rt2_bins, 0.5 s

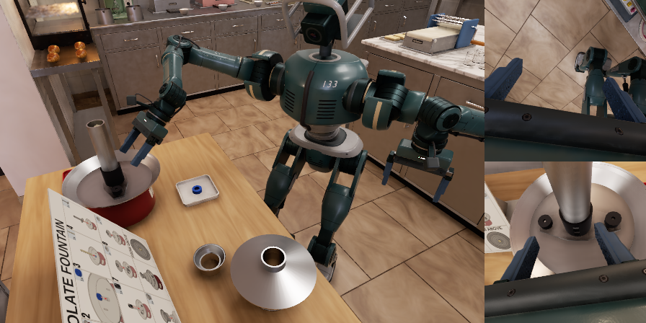R 600 -326 188, 72 -24 -65, -31 -95 0, 76. L 279 359 151, 1 0 -100, 0 -100 0, 110. Base. Camera 1003 349 668, -66 -47 -58, -56 83 -2

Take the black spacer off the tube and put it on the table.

0 135 110 129 128 127 140 78 128 128 128 128 128 128 0 128 128 128
